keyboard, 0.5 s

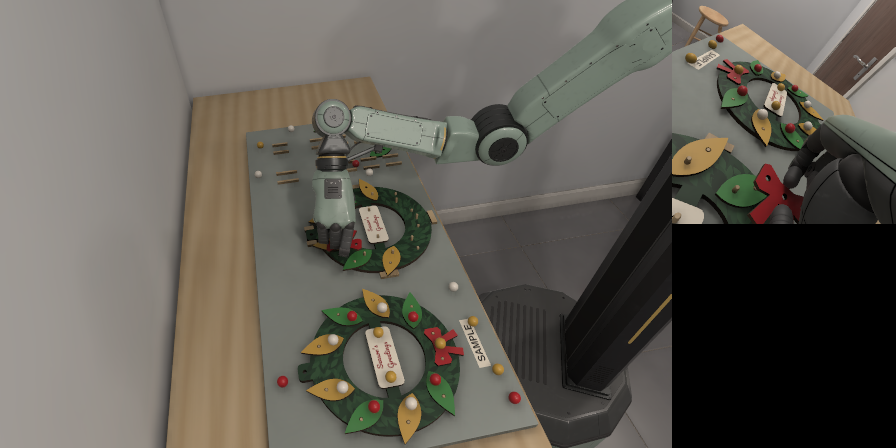R -7 712 622, 0 100 -5, -1 -5 -100, 10, tips 22 36 129, 24 76 130, 8 53 78, -14 51 69. Base. Camera 1636, -2 72 69, 100 3 0

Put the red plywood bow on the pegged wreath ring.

> d54 w37 e26 x10
